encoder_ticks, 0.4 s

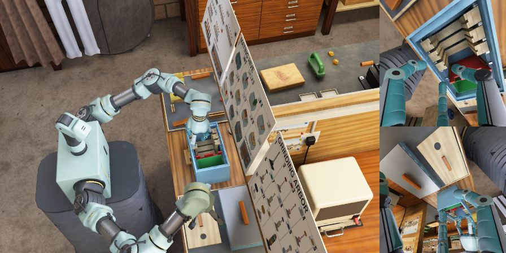R joints 129 56 -98 83 -100 122 54, 484 -322 229, 13 34 -93, -50 84 24, 101, tips 0 -109 130, 29 16 146, -29 17 147. L joints 115 8 -92 65 -109 131 15, 511 12 162, -13 -2 -99, 99 3 -13, 51, tips 0 29 146, 39 -22 147, -24 -14 146. Torso joints 233. Base. Camera 414 -936 1527, 5 60 -80, 98 -16 -7
3512,2682,937,2998,915,3440,2662,101,0,-109,130,29,16,146,-29,17,147,3356,2137,1001,2787,813,3537,2213,51,0,29,146,39,-22,147,-24,-14,146,233,0,0,2048

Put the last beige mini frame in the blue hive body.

3512,2681,937,2998,915,3440,2662,102,0,-110,131,29,17,146,-28,16,147,3401,2241,953,2796,797,3595,2076,52,0,28,146,39,-23,147,-24,-14,147,233,0,0,2048
